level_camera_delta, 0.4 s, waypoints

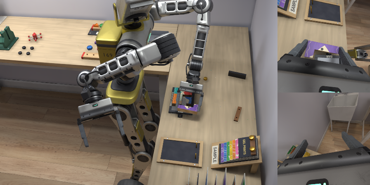R -167 814 640, 28 46 -84, -95 2 -30, 110. L 166 1167 1088, -23 73 -64, -95 -1 32, 98. Base. Camera 1250, -5 69 72, 100 7 0

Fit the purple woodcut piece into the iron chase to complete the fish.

R499501499500500500500 L480510535500487499490 B499500500
